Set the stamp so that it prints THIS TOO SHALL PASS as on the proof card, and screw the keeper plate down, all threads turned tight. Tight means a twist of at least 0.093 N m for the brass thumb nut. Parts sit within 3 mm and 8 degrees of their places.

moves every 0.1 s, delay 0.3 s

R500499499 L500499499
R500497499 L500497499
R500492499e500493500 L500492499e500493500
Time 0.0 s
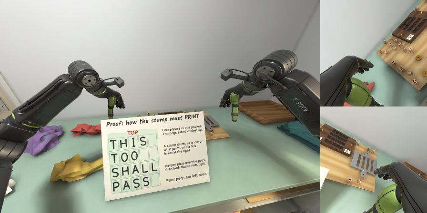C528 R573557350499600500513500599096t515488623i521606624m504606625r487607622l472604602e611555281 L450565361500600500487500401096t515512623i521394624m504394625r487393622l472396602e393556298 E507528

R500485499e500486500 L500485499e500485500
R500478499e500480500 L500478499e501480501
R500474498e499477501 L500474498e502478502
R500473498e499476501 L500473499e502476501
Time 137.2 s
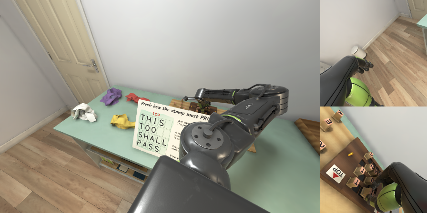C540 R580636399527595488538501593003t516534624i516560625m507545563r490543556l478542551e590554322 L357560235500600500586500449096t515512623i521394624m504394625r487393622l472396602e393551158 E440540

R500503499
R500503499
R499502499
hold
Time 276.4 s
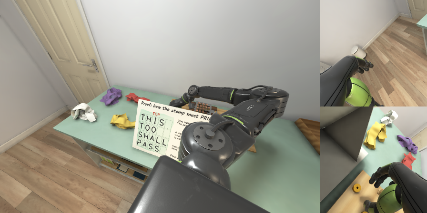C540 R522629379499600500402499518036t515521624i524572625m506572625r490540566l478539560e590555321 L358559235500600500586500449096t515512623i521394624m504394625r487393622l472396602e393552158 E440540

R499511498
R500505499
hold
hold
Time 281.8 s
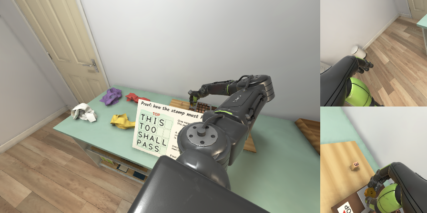C540 R565634419497600500485500599017t515530624i524562625m506561625r490543556l478542551e583549331 L357560235500600500586500449096t515512623i521394624m504394625r487393622l472396602e393552158 E440540

R498499500
R498501500499500501500
R499502499
R500503498
R500503498
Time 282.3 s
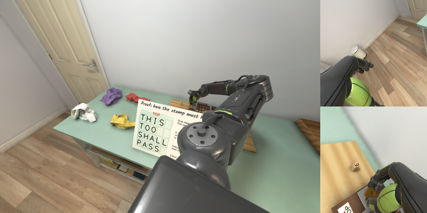C540 R565635420497600498485501599017t515530624i524562625m506561625r490543556l478542551e582550331 L357560234500600500586500449096t515512623i521394624m504394625r487393622l472396602e393552158 E440540

R500504499
R500497499
hold
hold
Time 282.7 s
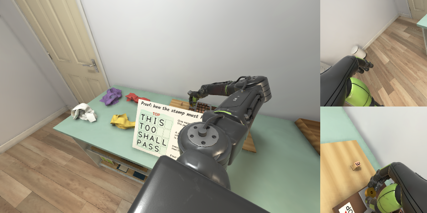C540 R565637420497600498485501599017t515530624i524562625m506562625r490543556l478542551e582550332 L357560235500600500586500449096t515512623i521394624m504394625r487393622l472396602e393552158 E440540

hold
Rt502511498
hold
hold
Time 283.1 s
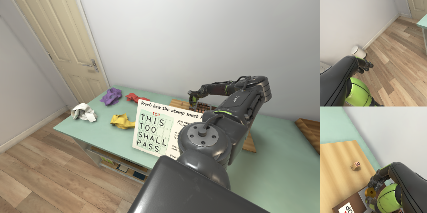C540 R565636419497600498485501599017t515530624i524562625m506562625r490543556l478542551e582550332 L357560234500600500586500449096t515512623i521394624m504394625r487393622l472396602e393552158 E440540

R500495498
R499494499
R500496499
hold
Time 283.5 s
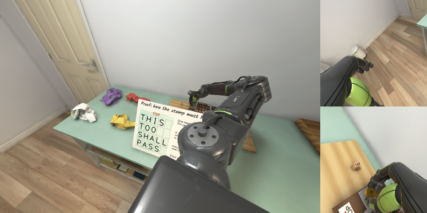C540 R565635419496600498485501599017t516530625i524562625m506561625r490543556l478542551e582550331 L357560234500600500586500449096t515512623i521394624m504394625r487393622l472396602e393552158 E440540

hold
R500498499
hold
R501499499499500500500
R501501499
R501502499
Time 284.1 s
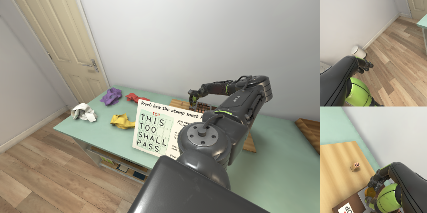C540 R564635420496600498485501599017t516530625i524562625m506561625r490543556l478542551e582550331 L357560235500600500586500449096t515512623i521394624m504394625r487393622l472396602e393552158 E440540

R500503499
R500503499
R500503499
R500503499
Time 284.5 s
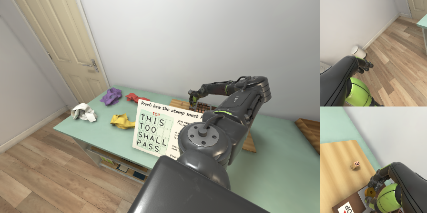C540 R565636420496600497485502599017t516530625i524562625m506561625r490543556l478542551e582551332 L357560235500600500586500449096t515512623i521394624m504394625r487393622l472396602e393552158 E440540

hold
R500499499
hold
Rt500511496
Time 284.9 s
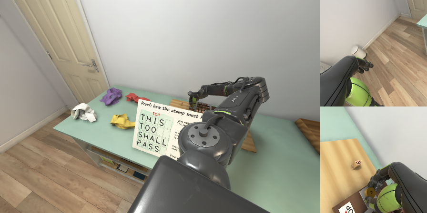C540 R565638420496600497485502599017t516530625i524562625m506561625r490543556l478542551e581552333 L357560235500600500586500449096t515512623i521394624m504394625r487393622l472396602e393552158 E440540

Rt500512496
R500499499500503500500t500516495i499492498m500493497
R500499499500507499500t501517495
R500499499500511499500
R500499499500515500500m500492497
R500499498499522498500
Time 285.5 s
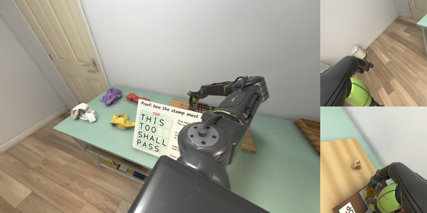C540 R565638420496600497489502599016t515530624i524562625m506561625r490543556l478542551e581551333 L357560235500600500586500449096t515512623i521394624m504394625r487393622l472396602e393552158 E440540

R500499498499533499500
R500499499500542500500
R500499499500546499500
R500498499500546498500
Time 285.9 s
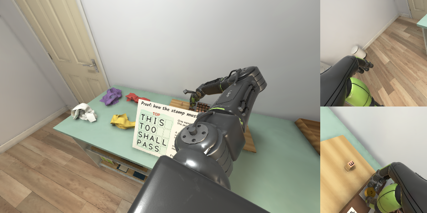C540 R565638419497600496524504597016t515530624i524562625m506561625r490543556l478542551e575544337 L357560235500600500586500449096t515512623i521394624m504394625r487393622l472396602e393552158 E440540

R500498500500546499500
R500498499499546499500
R500498499499543499500
R500498499499538499500
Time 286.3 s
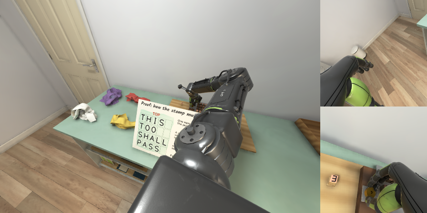C540 R565638420497600498575504566016t515530624i524562625m506561625r490543556l478542551e571547342 L357560235500600500586500449096t515512623i521394624m504394625r487393622l472396602e393552158 E440540

R499498498499531499500
R499498498500522500500
R499498498500511501500
hold
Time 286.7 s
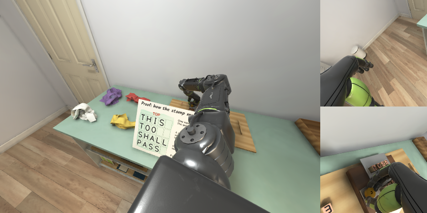C540 R565638420497600498599503511016t514530624i524561625m506561625r490543556l478542551e560557349 L358560235500600500586500449096t515512623i521394624m504394625r487393622l472396602e393552158 E440540

R500498498500500500500
Rt503517495
Rt502511497i499495498m499495498
R499498498502498499500t500503500i500499500m500499500
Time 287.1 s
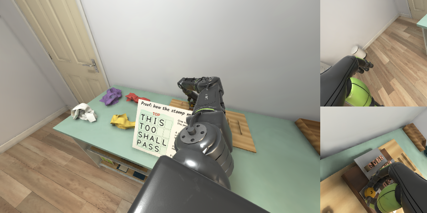C540 R565638420497600498600503497016t515530624i524562625m506561625r490543556l478542551e555560351 L358560234500600500586500449096t515512623i521394624m504394625r487393622l472396602e393552158 E440540

R499497498503494499500t499498500i500501500m500502500
R500497498502485500500t499496500i500503500m501503500
R500497499500476500500t499493499i500507499m500507499r500500501l500500501
R500496499500466500500t500494500i499507499m500508499r500498504l500499503
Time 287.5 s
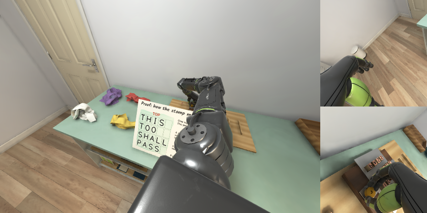C540 R565638419498600500600502501019t515530625i525564626m506563626r490543556l478542551e557559350 L358560234500600500586500449096t515512623i521394624m504394625r487393622l472396602e393552158 E440540

R501497499500458500500t500497500i499505500r500499503l501497504
R501498499500452501500m500502500r500498506l500499504
R500498499500448501500r500500504l500500502e523479481
R501498498500450501500i500499500m500499500r500500504l500500502
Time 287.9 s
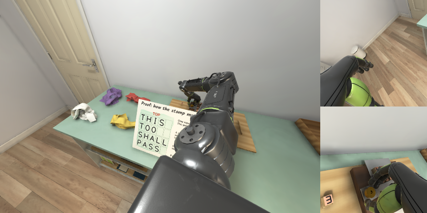C540 R565637420499600500587501549033t515523624i524571625m506571625r490542559l478540553e567550345 L358560234500600500586500449096t515512623i521394624m504394625r487393622l472396602e393552158 E440540

R501499497500453501500r500500502
R501499498501464501500r500500502l501500502
R501497500501476501500r500500502
R501497501501482500500r500500502l500500502
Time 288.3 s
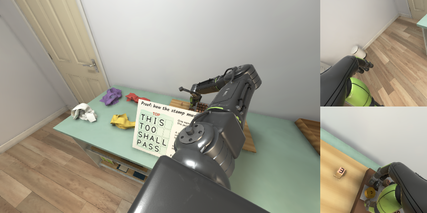C540 R564637419498600499530502595032t515523624i523571625m506571625r490541564l478539556e574542338 L357560235500600500586500449096t515512623i521394624m504394625r487393622l472396602e393552158 E440540

R502498500501483500500r500499501l500500502e511511492
R501498500500483500500
R500499499500483500500l501500501
R500500498500481500500
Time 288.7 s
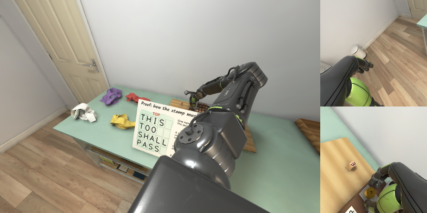C540 R565637420498600500501500600032t515523624i524570625m506571625r490541566l478540558e575541337 L357560235500600500586500449096t515512623i521394624m504394625r487393622l472396602e393552158 E440540

R500500498500478500500
R500500498500476500500
R499501499500476500500
R499500499501477500500
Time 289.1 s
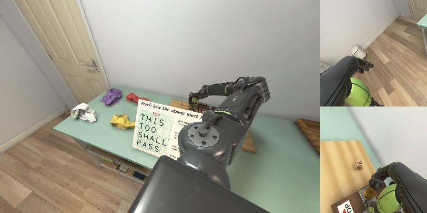C540 R565638420498600500470500595032t515523624i523570625m506571625r490540566l479540559e583555331 L357560235500600500586500449096t515512623i521394624m504394625r487393622l472396602e393552158 E440540

R499499499501483500500
hold
hold
hold
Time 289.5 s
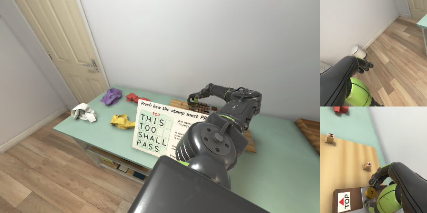C540 R564638420497600500443499582032t515523624i523570625m506571625r490540566l479540559e582563331 L357560235500600500586500449096t515512623i521394624m504394625r487393622l472396602e393552158 E440540

R500498499500500500500t500501500i500499500
R500498499500501500500t500505500i500495500m500496500
R501498499500503500500
R501498498500507500500t500504500i500495500m500496500
R501498499500511500500t500504500i500495500m500496500
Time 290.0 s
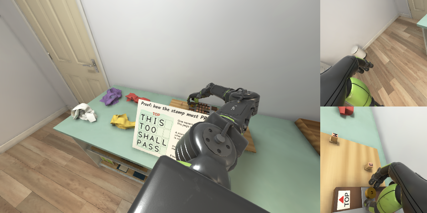C540 R565638420498600500440499580031t515524624i523570625m506571625r490540566l479540559e581565332 L357560234500600500586500449096t515512623i521394624m504394625r487393622l472396602e393552158 E440540

R500499499500516499500t500504500i500495500m500496500
R500499499500521499500t500499500i500495500m500496500
R500499499500525500500i500500499m500496500
R493495503502528502500t501505499i499497499m500499499
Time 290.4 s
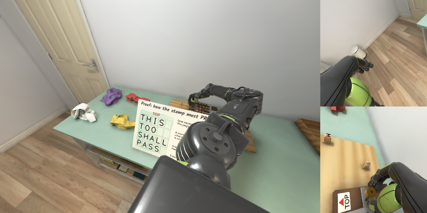C540 R565638420498600499455500589020t515529625i524563626m506564625r490540566l479540559e583560331 L357560235500600500586500449096t515512623i521394624m504394625r487393622l472396602e393552158 E440540

R489494505502527503500t501512497i499494498m500496498r500500498l500500498
R499501497500525500500t502520495i499492498m500494497r500500497
R505505493498527497500t502518495m500496498r500500497l500500497
R505504496498537499500t501508498i500500501m500499500r500500497
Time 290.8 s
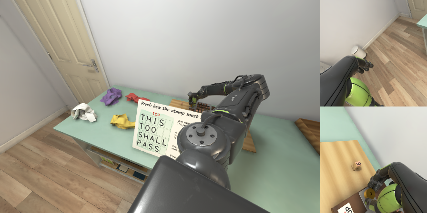C540 R564637421497600501491499600019t514527625i523560625m506562624r490540566l479540559e578546335 L357560235500600500586500449096t515512623i521394624m504394625r487393622l472396602e393552158 E440540

R504503498499546500500t500502499m499496499r500500497l500500498
R504502499500550499500i500499500r500501498l500501498
R503501499500548499500t499501500
R503500498500547499500
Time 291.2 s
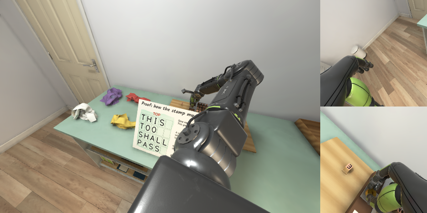C540 R565637420497600499531502595011t516535623i524559625m507564625r490540562l479540556e573540339 L358560235500600500586500449096t515512623i521394624m504394625r487393622l472396602e394552159 E440540

R502500497499547499500i499498499
R501499497499544500500m500496499l500499501
R500499497499538500500t498504499
R500499496499530500500
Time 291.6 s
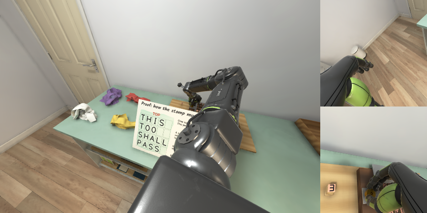C540 R565637420498600501590502543012t516533624i524558625m506562624r490541561l479541555e565550346 L358560235500600500586500449096t515512623i521394624m504394625r487393622l472396602e393552158 E440540

R499499496498521500500t500505499m500498500
R499500496499511500500
R499500497499504500500
hold
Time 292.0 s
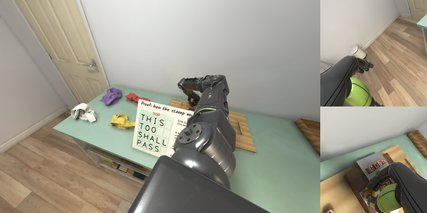C540 R565637420498600501600502503010t515534623i523557624m506561624r490541561l478540555e559557350 L358560234500600500586500449096t515512623i521394624m504394625r487393622l472396602e393552158 E440540

hold
R500499499500500500500
hold
hold
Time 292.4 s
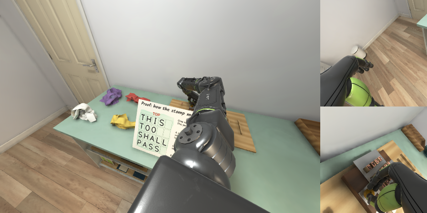C540 R565637420498600501600502496008t515536623i523557624m506561625r490541561l478540555e556560351 L358560235500600500586500449096t515512623i521394624m504394625r487393622l472396602e393552158 E440540

hold
R500499499500500500500
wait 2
Rt501503499m500498499
Rm500497499l501500499
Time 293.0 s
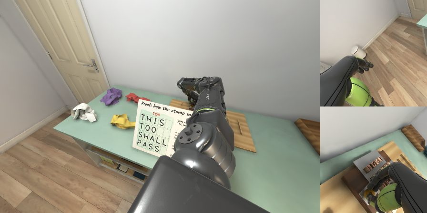C540 R565637421499600501600501497008t515536623i523557624m506561625r490541561l478540555e556560351 L358560235500600500586500449096t515512623i521394624m504394625r487393622l472396602e393552158 E440540

R500499498499499501500t501501499i500502500m500499499r500500501l501500500
R499500497499497502500t501494501i501508501m500504500r500500502l500500502
R499501497499490502500t500488501i501512501m500508500r499500504l500499503
R500500497499482501500t500487502i501512501m500509501
R501499497500473500500t499489501i500508501r500500502l500500502
R501499497500464500500t500496500i500503500r500500502
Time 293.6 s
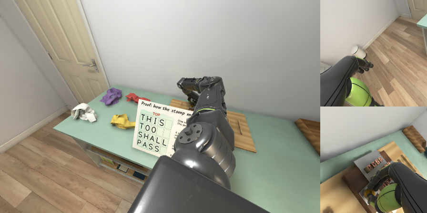C540 R565637420498600501600502501012t515535623i523561624m506563624r490541562l479540556e558558350 L358560235500600500586500449096t515512623i521394624m504394625r487393622l472396602e393552158 E440540

R501500498500457501500t500499500
R501500498500453501500m500499500l501500501
R501499498500451501500
R500498499500451501500
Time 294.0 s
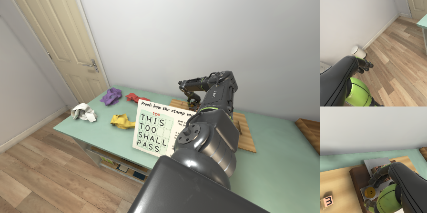C540 R565638419498600500592502538033t515523624i524571625m506571625r490541565l478539559e564551346 L358560234500600500586500449096t515512623i521394624m504394625r487393622l472396602e393552158 E440540

R500498499501461501500
R501498499501474501500
R501498499500480501500
R501498500500482500500
